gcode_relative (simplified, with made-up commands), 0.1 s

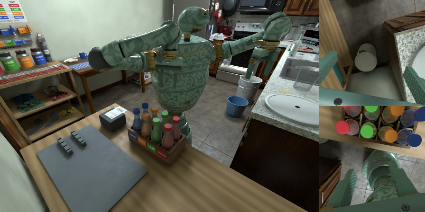R 324 -225 324, 6 -4 -100, -60 -80 -1, 54. L 426 199 349, 0 0 -100, 0 100 0, 110. Base. Camera 883 -486 615, -78 31 -55, 37 93 0

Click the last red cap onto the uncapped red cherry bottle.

T1 G91 G1 X-3.6 Y-0.1 Z2.0 A0.5 B0.6 C0.1 S53.9
